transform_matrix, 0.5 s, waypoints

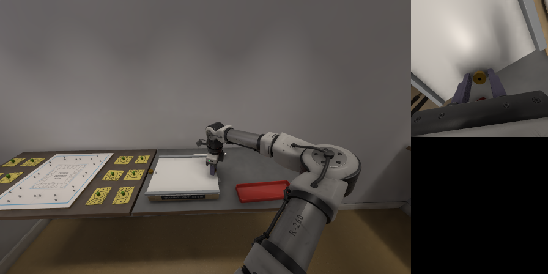R 750 -33 80, 0 0 -100, 95 -31 0, 35. Base. Camera 259 1 590, 84 1 -54, 1 -100 0
matrix: 0.311 0.950 0.002 0.750 0.950 -0.311 0.002 -0.033 0.002 0.001 -1.000 0.080; gripper: 0.035
base: 0.000 0.000 0.000

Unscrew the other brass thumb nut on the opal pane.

matrix: 0.225 0.974 0.001 0.750 0.974 -0.225 0.003 -0.034 0.003 0.000 -1.000 0.080; gripper: 0.000
